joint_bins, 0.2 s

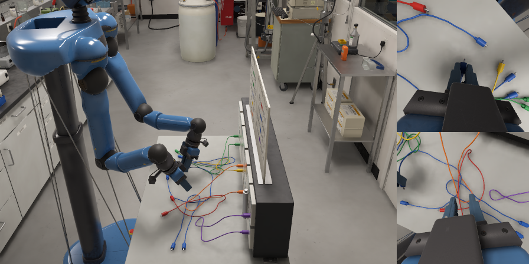R joints 39 -6 126 27 -104 -53, 409 -353 130, 45 21 -87, 42 -91 -1, 28. L joints -37 26 73 19 -109 -115, 413 -123 56, -33 -14 -93, -39 92 0, 14. Torso joints 740. Base. Camera 366 -1627 1094, 7 87 -49, 100 -9 -3

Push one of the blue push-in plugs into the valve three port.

128 128 127 128 128 128 75 122 123 150 107 134 186 0 128 128 128 128
